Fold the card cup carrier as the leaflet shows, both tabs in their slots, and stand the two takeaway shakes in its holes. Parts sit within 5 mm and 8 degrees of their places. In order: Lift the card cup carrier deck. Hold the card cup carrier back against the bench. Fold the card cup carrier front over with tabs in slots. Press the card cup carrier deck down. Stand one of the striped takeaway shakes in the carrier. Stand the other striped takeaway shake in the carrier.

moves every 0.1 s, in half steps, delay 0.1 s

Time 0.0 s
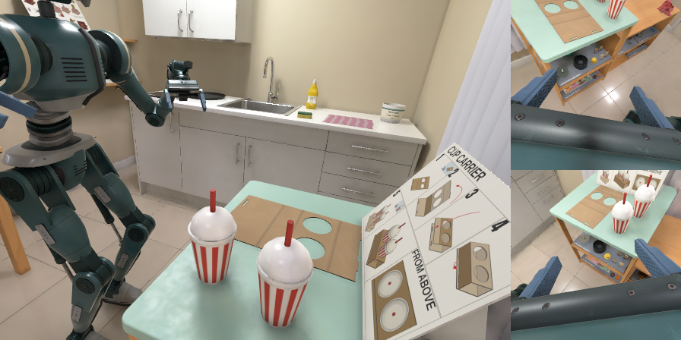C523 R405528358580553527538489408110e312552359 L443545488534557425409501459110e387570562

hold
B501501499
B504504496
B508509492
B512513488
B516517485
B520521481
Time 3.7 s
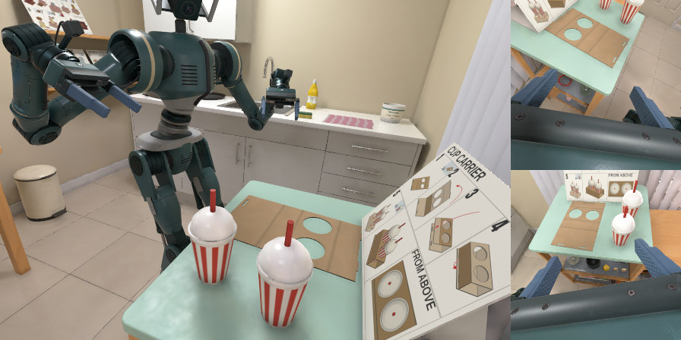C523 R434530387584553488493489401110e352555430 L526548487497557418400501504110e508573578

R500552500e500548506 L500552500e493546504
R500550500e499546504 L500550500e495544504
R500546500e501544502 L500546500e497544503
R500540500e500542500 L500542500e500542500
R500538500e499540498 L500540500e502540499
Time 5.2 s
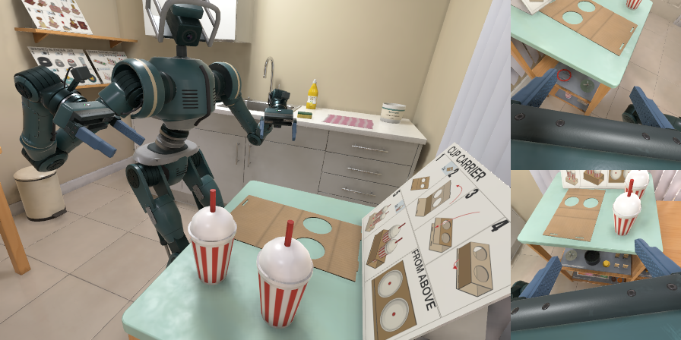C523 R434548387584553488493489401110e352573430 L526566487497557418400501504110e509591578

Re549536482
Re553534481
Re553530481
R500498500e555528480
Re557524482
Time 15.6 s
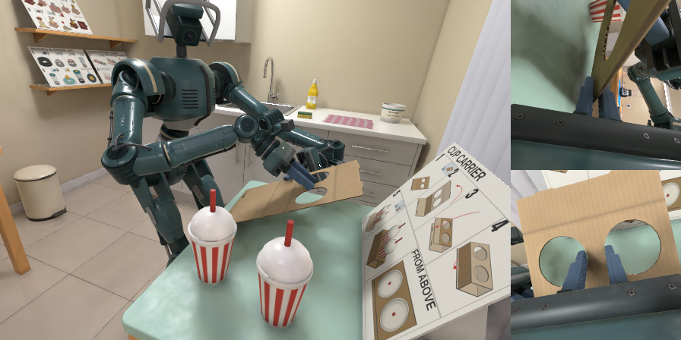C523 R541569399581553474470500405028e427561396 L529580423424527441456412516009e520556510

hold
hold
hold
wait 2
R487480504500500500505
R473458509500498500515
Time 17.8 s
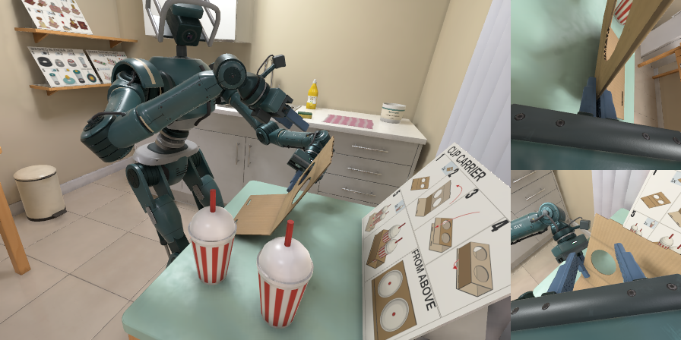C523 R529536413575555535551485415055e424544389 L533587421452553431414458528003e519571521

R506502513492462502500 L504518499486500464500
R506504513492462502500 L502518499488500464500
R504502513494462500500 L498518501488500462500
R504502511494462500500 L496516501488500462500e485532526
R504502511492462502500 L494514502488500464500
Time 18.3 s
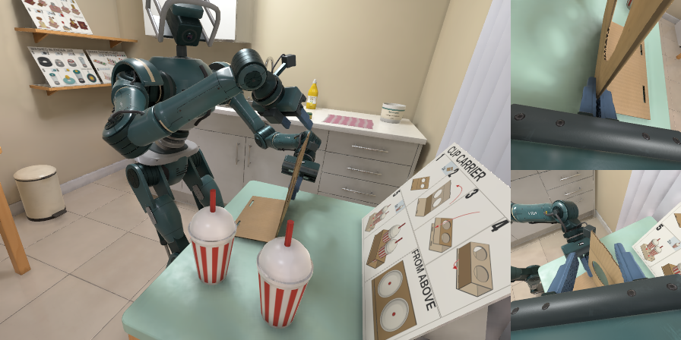C523 R531536417558559556577482439055e434542392 L533592421471559424405492530003e517578528

R504506511493462504500 L494510502490500468500
R503512510495464504500 L494506502490500474500
R502542506500474513500 L496504501492502482500
R495572504503486522500 L498504501496502489500
R470578512507494527500 L500504500501500497500
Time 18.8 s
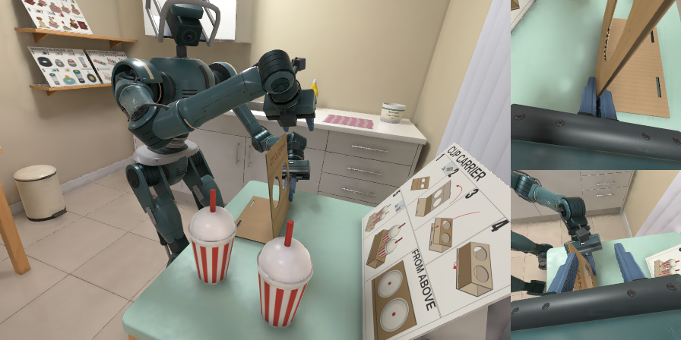C523 R531540420535563569593483467055e446538397 L532594422487557419406520529003e514584533

R443568520506498532500 L502504499502500506500
R431568522503500535500 L504502499504500513500
R433566521502500537500 L506502498507500521500
R441568519501500535500 L508502498507498523500
R452568515500498532500 L506502498507498523500
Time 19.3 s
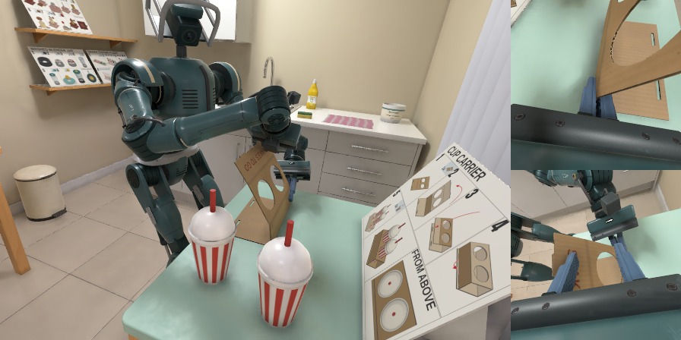C523 R516560425512568573594516470054e439548395 L532594421482558421405512530003e515582532

R466554511499498521500 L506502500509500520500
R479536507500498515500 L504502501507500517500
R488518502 L504500501504500511500
hold
R498500501
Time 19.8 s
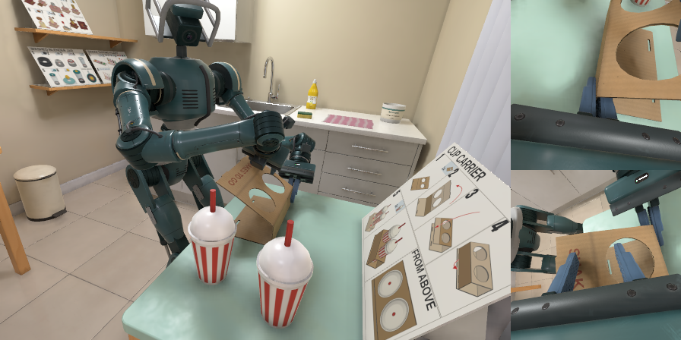C523 R510570427501568573591530471054e437551395 L533595421475558423405499531003e516581529

hold
R498504501498500501503
R489522504501500508500
R479544507506500517500 L502500499500498500500
R471556509507500521500 L502500499501498497500
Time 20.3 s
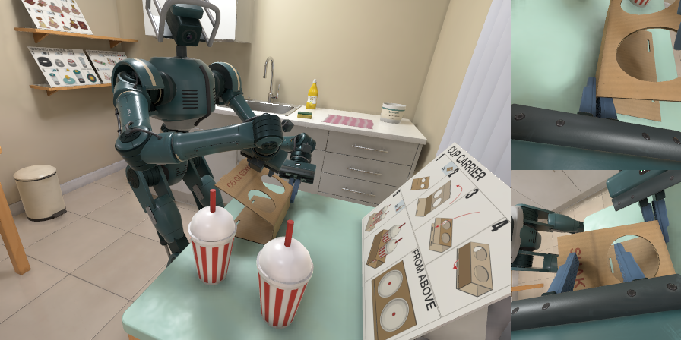C523 R508573427498568573590533471054e436551395 L533595421475558423405499531003e516581529

R470556512507500521500 L502500499501498497500
R468540512506500517500
R470520510
R480508504498500492500 L500500500
R489508504494498481493
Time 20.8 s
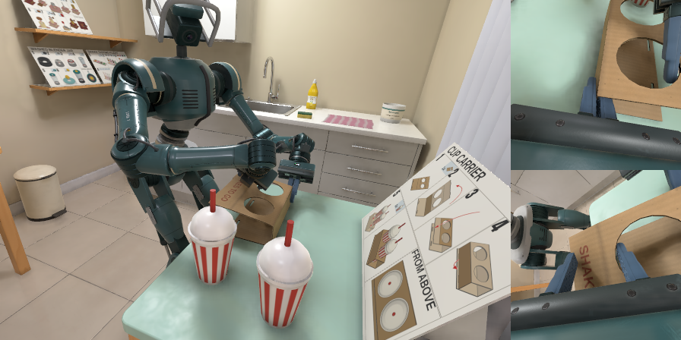C523 R501583429490564576584546472059e433557396 L533594421476558422405501531003e515581530

R499508503491498471500
R501508502490498468490
R504506499490498468500
R506506498490496470488
R510504497491496473500
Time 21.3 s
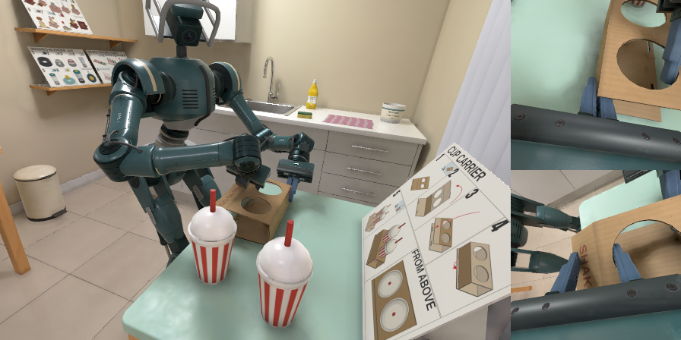C523 R502586429509571570593519469042e423559394 L532594421475558422405502532003e515581530

R508502498493498479490
R511500496495498485490
R511498496499498492490
R512498498501498497490
R512498498501500502490
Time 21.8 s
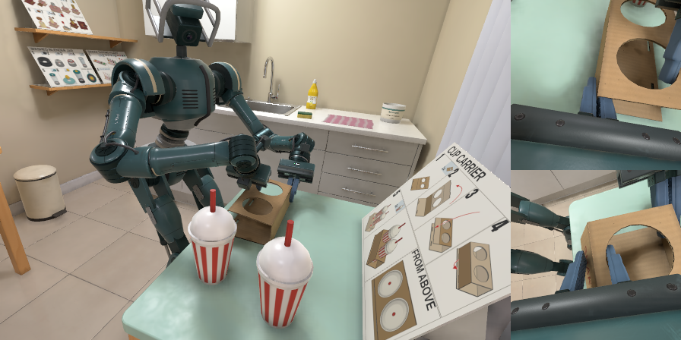C523 R505587428515572568595510469029e422560394 L533594421475558423405501531002e516581530

R510498497501500502490
R506498498500500500490
hold
R501498502501500497493
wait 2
R502504499496500489500
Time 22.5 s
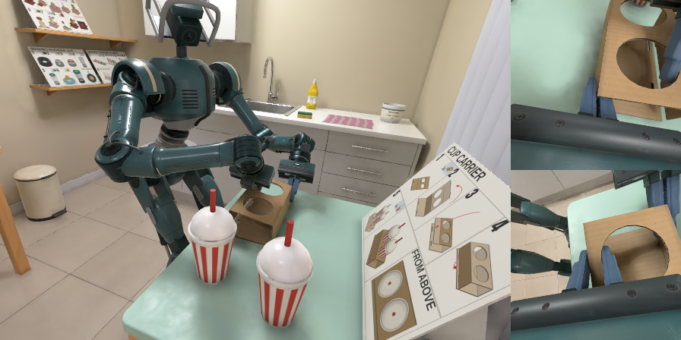C523 R506587428513572568595511470019e425559394 L533594421475558422405501531002e516581530

R502510499492500482500
R502512499494500483500
R502510499496500487500
R502508499
R500506500
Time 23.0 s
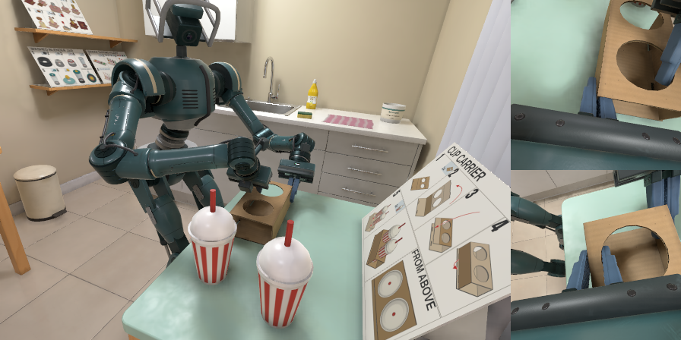C523 R506589428521573565595501469019e421561394 L533594421476558422405502531002e515581530

R502504499498500492500
R502504499496500487500
R502502499496498482500
R502502499497500484500
R502506499501500496500
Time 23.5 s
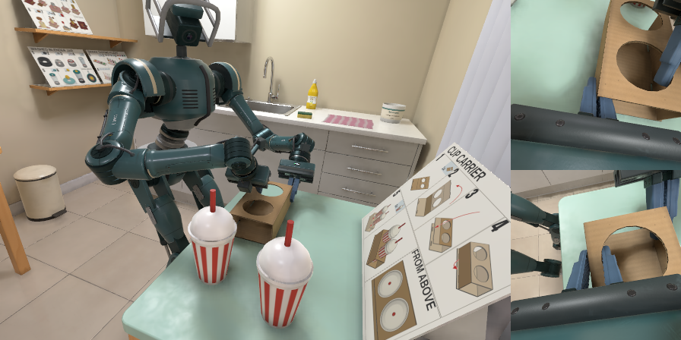C523 R507590428525573564595495469019e419561394 L533594421476557422405502531002e515581530

R500506500502500508500
R500508500502500508500
hold
R498498501503500503500 L502500499504498501500
R498490501
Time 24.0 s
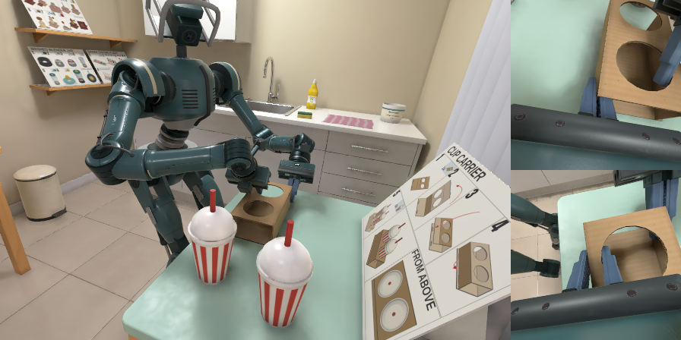C523 R507590428524573564595495469019e419561394 L533595421476557422405502531002e515581530

R498490501501500504500
R500492500501500502500
hold
R500496500
R501496502499500498515
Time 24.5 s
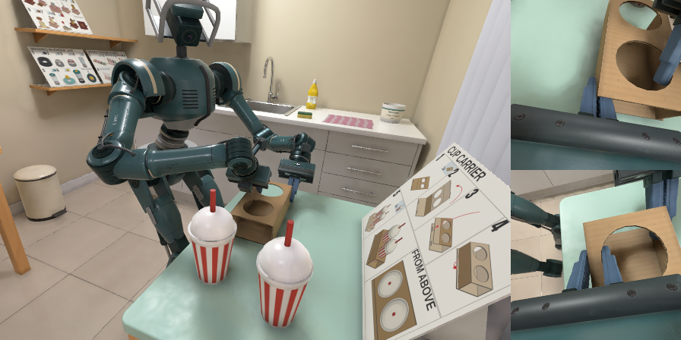C523 R507589427522573565595498469019e420561394 L533594421475558423405500531002e516581530

R501498502
R499496498
R497480490
R496458482500500500526
R492436475500502500500
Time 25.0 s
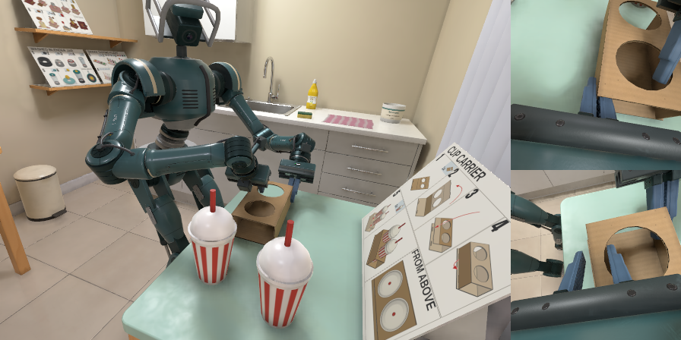C523 R506587427523573565595497469034e419560393 L533594421476558422405501530002e516581530

R485426467500504500500
R469436455502516499500
R454452441504530499500
R444468436503538497500
R441472435503538497500
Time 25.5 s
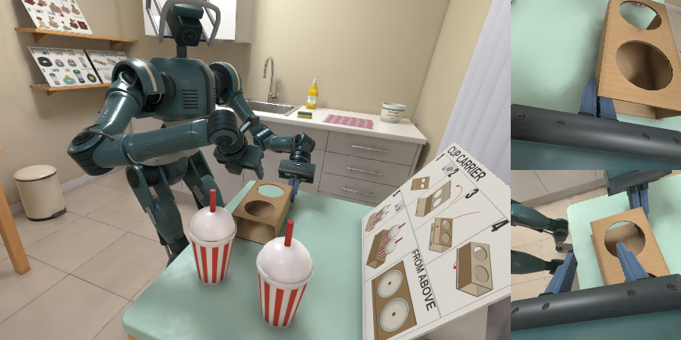C523 R498571415533572561589497455060e405552389 L533594421476558422405501530002e516581530

R442474437503538497500
R441474435503538497500
R441476435501538497500
R441476433501538497500
R447476433503538497500
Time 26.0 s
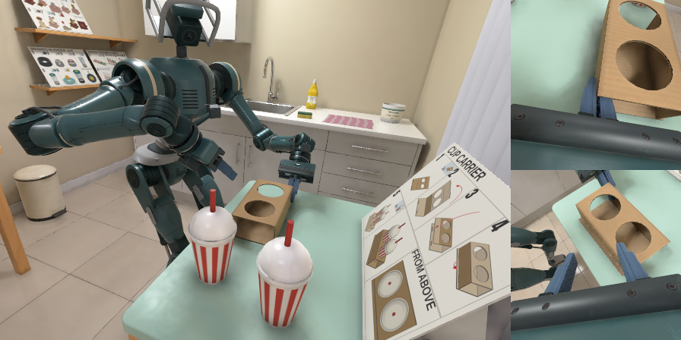C523 R484564399553570548570496429060e383542390 L533594421476558422405501530002e516581530

R451478432503538497540
R458482429501538497540
R465486431502538499540
R473490429503538497540
R479492427503540497500
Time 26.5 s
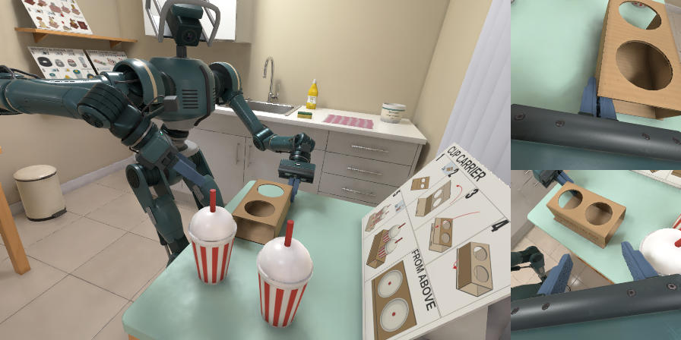C523 R472559379569567526537497407083e365521397 L533594421476558422405501530002e516581530

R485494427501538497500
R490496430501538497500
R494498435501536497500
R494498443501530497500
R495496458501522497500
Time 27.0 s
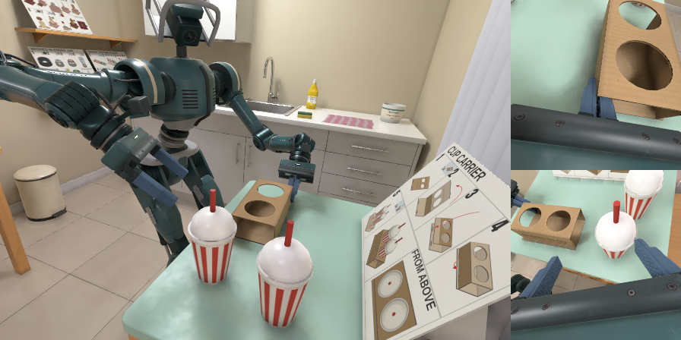C523 R469558362576565504507499400109e363517399 L533594421476558422405501530002e516581530

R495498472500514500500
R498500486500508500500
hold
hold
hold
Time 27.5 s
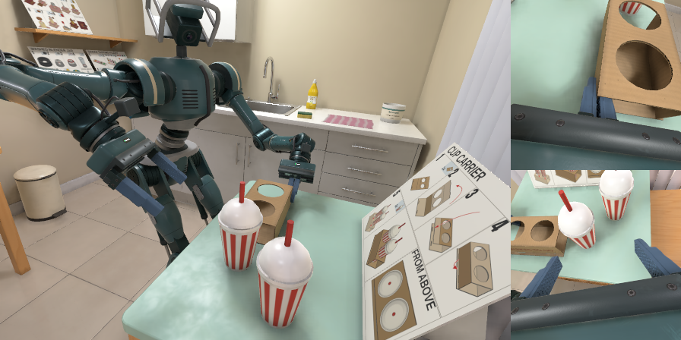C523 R468557355576565496494500400109e363517399 L533594421476558422405501530002e516581530

R516506510 L500502500502500499520
R536514520 L501500502
R557524532 L505494509
R569530539 L509482520
R575536537e546586473 L512470536
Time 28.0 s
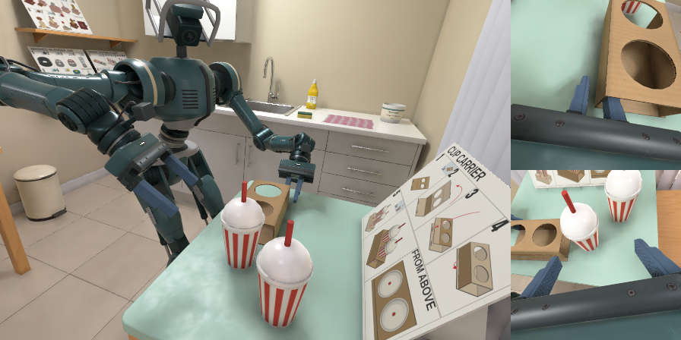C523 R476561360576565496494500400109e368526395 L534594423476558422405501530022e517581532

R575540531e555586476 L514458550500500500540e513502534
R573544518e559576481 L518446557500500500540e517498534
R565548506 L518434557500500500540e523492533
R557548501 L519424553500500500540
R550544499 L516420550501500502540
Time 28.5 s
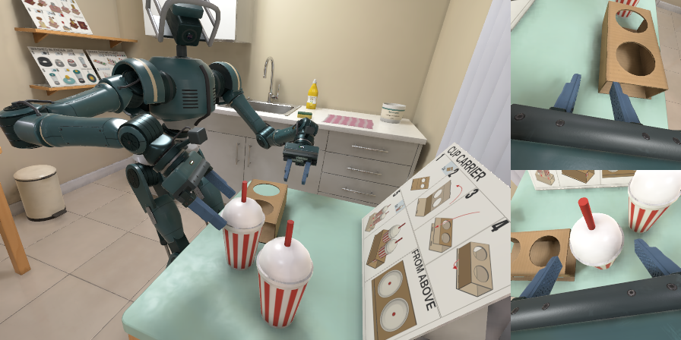C523 R495572366576565496494500400109e383546391 L538580436477559422405501530054e522580541

R541536497 L513428542501500502540
R531528498 L511440534500502500540
R523520499 L508458525500502500534
R518516498500498500460 L505472515
R512510498500498500460 L502486508
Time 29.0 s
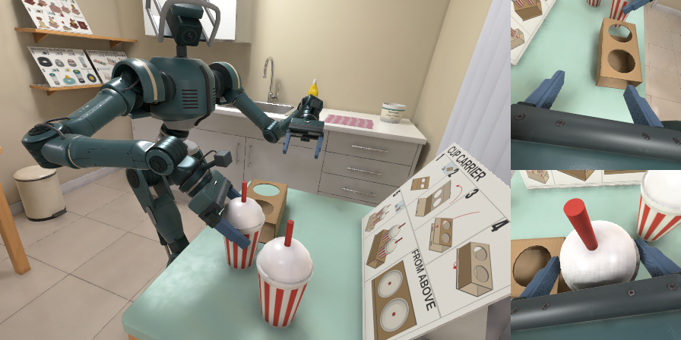C523 R504580366576565496494500400109e390552391 L541565445476559423405501530094e527575544

R506506498500500500460
R502502499500502500460
R503500501500500500460
R501500502500500500490
R500500500500500500490
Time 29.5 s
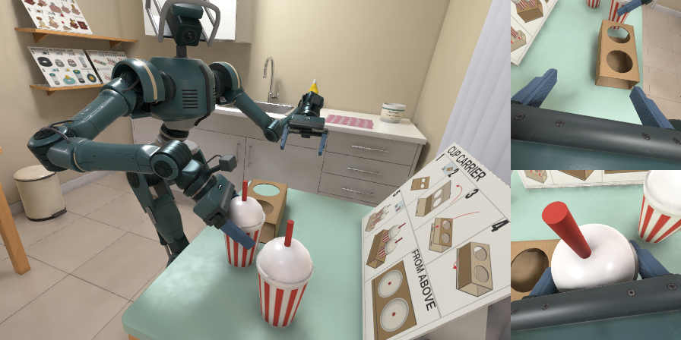C523 R505581365576565496495500400090e392553391 L541563446476558423405501530110e527574544

R500500500500500500490
hold
hold
R500488500
R501472502
R502448506
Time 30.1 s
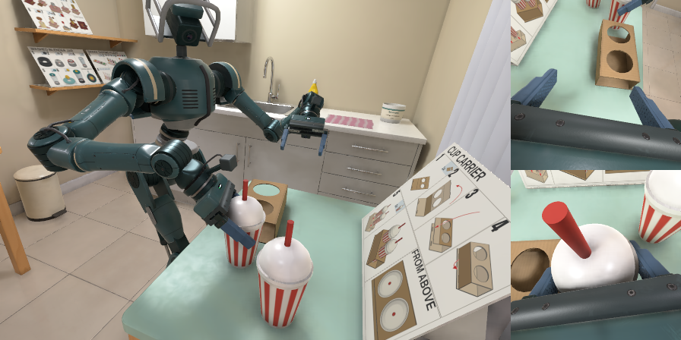C523 R505581365576565496495500400090e392553391 L541563446476559423405501530110e527574544

R505432515499498498500
R509422529499496498500
R512422544500494500500
R517438566500490500500
R521460584500488500500
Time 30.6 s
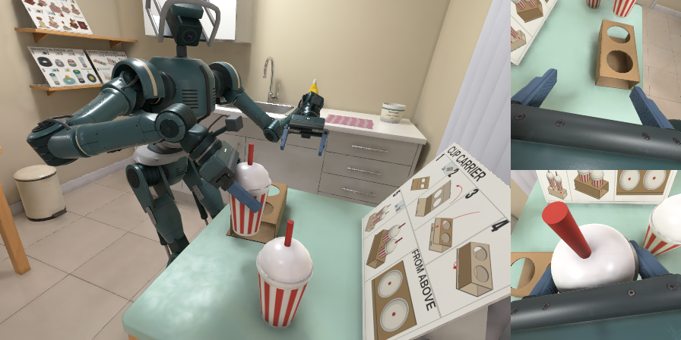C523 R508561375576565499500500400090e396549389 L541563446476558423405501530110e527574544

R523482591500488500500
R524492595502486499500
R525498597502486499500
R525498597500486500500
R523500598500486500500
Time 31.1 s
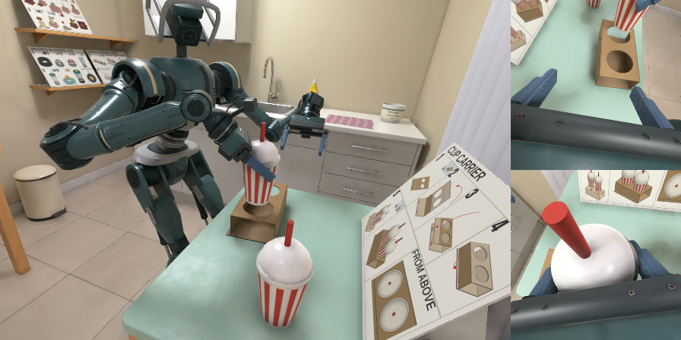C523 R513559398576565508510500401090e401551389 L541563446476559423405501530110e527574544

R522500594500486500500
R520504588502486499500
R519508578502488499500
R514514556500492500500
R507512535500494500500
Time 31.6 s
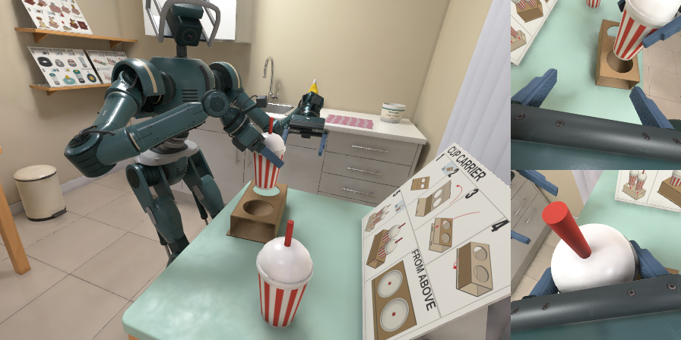C523 R519561422574565517522500402090e413556391 L541563446476558423405501530110e527574544

R501506516
R499500504
R500498500
hold
R500500500
R500512500
R498528501
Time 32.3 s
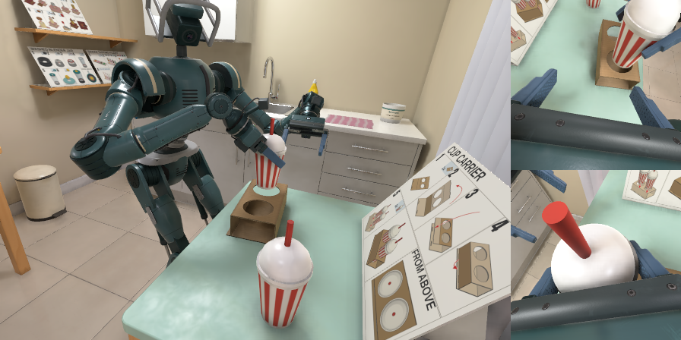C523 R520563424574565518523500403090e414557391 L541563446476558423405501530110e527574544

R497544499
R497552499
R498554501
R498550501
R498538501
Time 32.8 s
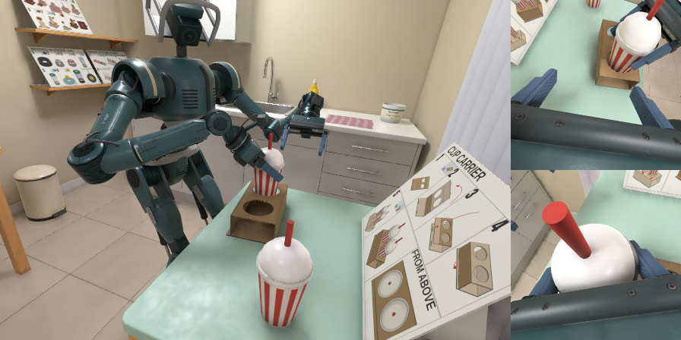C523 R519574424574565518523500403090e410561393 L541563446476558423405501530110e527574544

R500526500
R500518500
R498514501
R498508501498500501500
hold
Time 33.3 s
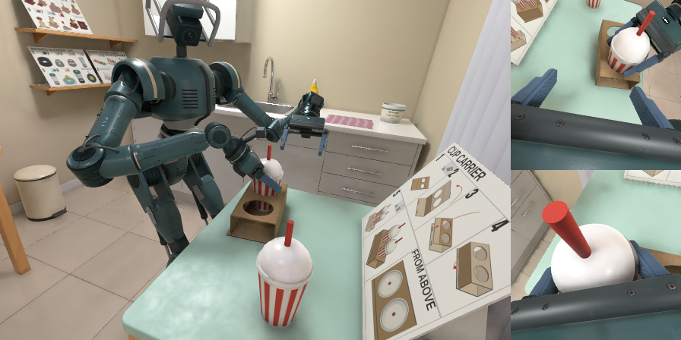C523 R520581424574564518523500403090e408563394 L541563446476558423405501530110e527574544

hold
hold
R498510501500500500514
hold
hold
hold
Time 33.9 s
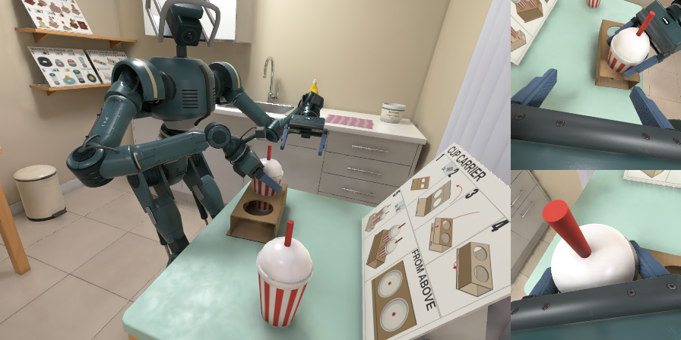C523 R520581424575564517523500403091e408563394 L541563446476558423405501530110e527574544

hold
hold
R491492499500500500506
R475478493
R455462489
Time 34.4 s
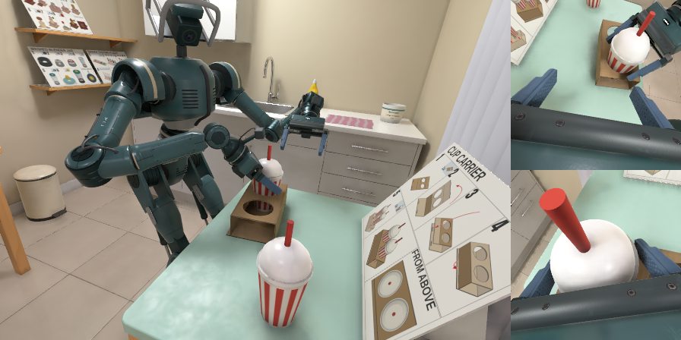C523 R517580423574565517523500403110e406562393 L541563446476558423405501530110e527574544

R441448485
R439446473
R447450452
R458460429502502499500
R473470408502504499500
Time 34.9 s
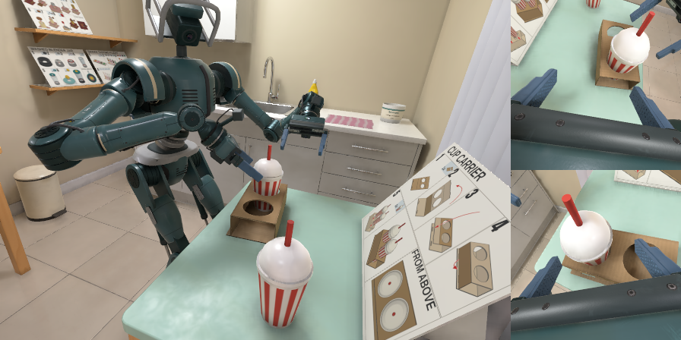C523 R504568415574565517523500403110e393552390 L541563446476558423405501530110e527574544

R479478395499504498500
R482480390499504498500
R480480393499504498500
R482480392499506498500
R484482392499506498500
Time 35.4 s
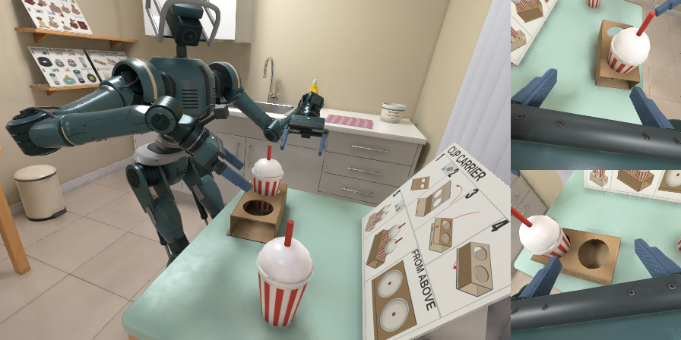C523 R498562388576563515519500402110e384544390 L541563446476558423405501530110e527574544

R486484391501506497500
R490488392
R497492392500504500500
R502496390499506498500
R506500389499506498500
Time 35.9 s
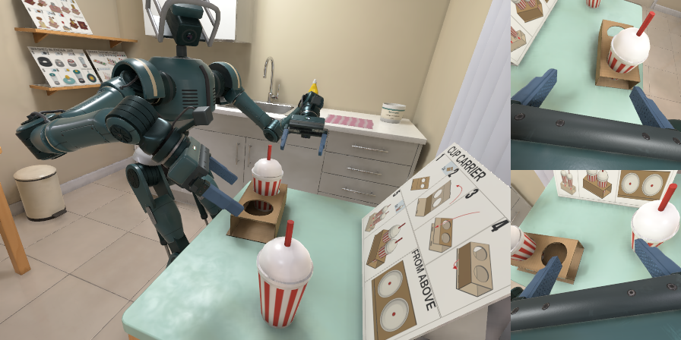C523 R496558358578561513516500401110e390546389 L541563446476558423405501530110e527574544

R509502396499506498500
R510502406498506501500
R508504426498506501500
R505502450
R503502470
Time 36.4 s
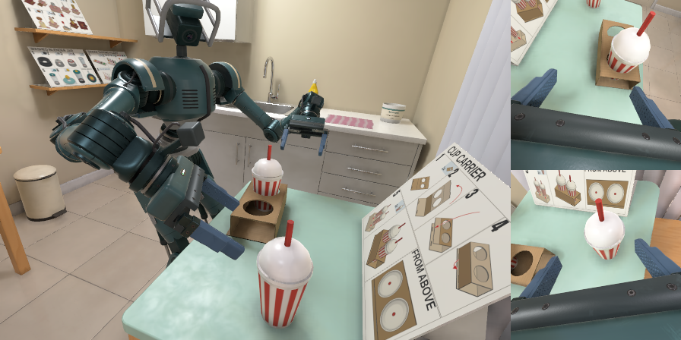C523 R498559335579560510512500401110e408545387 L541563446476559423405501530110e527574544

hold
hold
hold
hold
hold
hold
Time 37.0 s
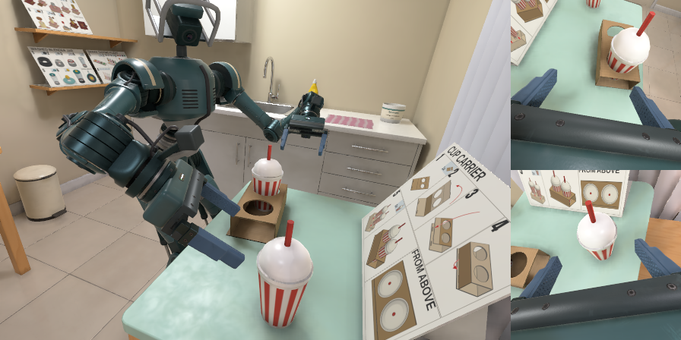C523 R499559332579560509511500401110e412543387 L541563446476558423405501530110e527574544

Re505508503
Re516516503
Re521520506
R502500499e523518507
Re526518508
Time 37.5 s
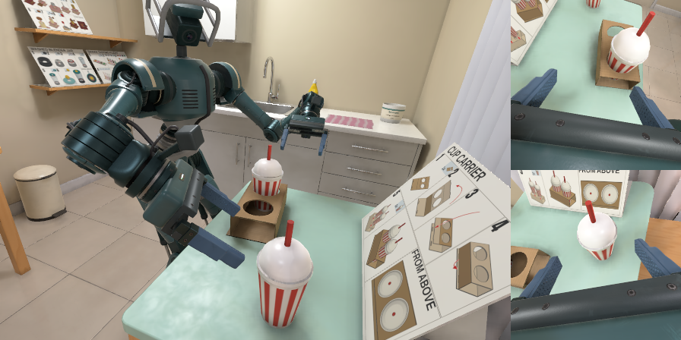C523 R498559332579560509511500401110e416547388 L541563446476558423405501530110e527574544

Re528518508
R501500502e528518510
Re530516509
Re533512510
Re535510510
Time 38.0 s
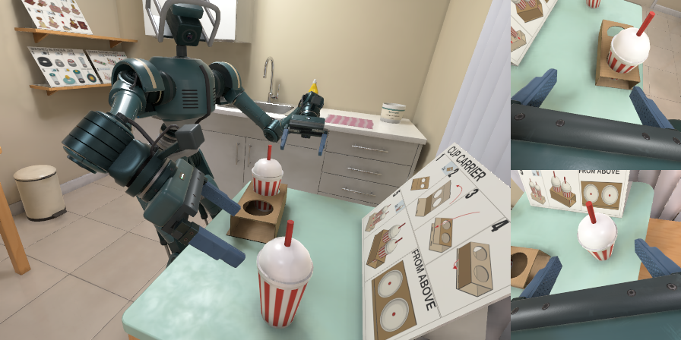C523 R498559332579560509511500401110e422550390 L541563446476558423405501530110e527574544

Re532506509
Re535504510
Re535502512
R498496501e530498507
R480482498e509496501
